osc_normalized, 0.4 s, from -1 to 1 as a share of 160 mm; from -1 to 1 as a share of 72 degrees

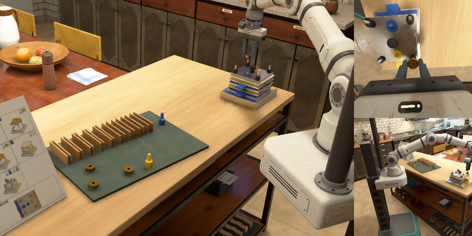R 777 -122 161, -1 0 -100, 85 53 -1, 29. Base. Camera -692 854 775, 80 -36 -48, -38 -92 5

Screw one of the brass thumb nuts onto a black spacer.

[0.000, 0.007, -0.054, 0.000, 0.000, 0.000, 1.00, 0.000, 0.000, 0.000]
